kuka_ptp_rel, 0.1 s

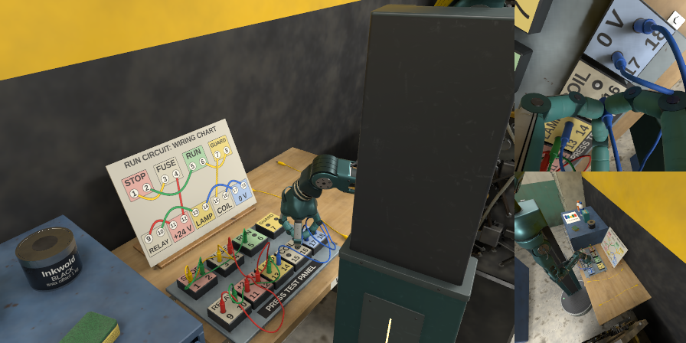R joints -112 -10 111 -20 -65 -148, -2 290 74, 0 0 -100, -11 -99 0, 6, tips 0 -5 136, 13 7 137, -13 7 137. Torso joints 820. Base. Camera -763 -89 757, 73 48 -48, 53 -85 -4

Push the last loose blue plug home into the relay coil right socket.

PTP_REL {A1 -0.06, A2 0.22, A3 -0.26, A4 -0.47, A5 -0.16, A6 0.65}
GRIP(0.0)
SET_thumb({thumb_x 0.0, thumb_y 1.1, thumb_z -0.7})
SET_index({index_x -0.2, index_y -0.1, index_z -1.1})
SET_middle({middle_x 1.3, middle_y -0.2, middle_z -1.1})
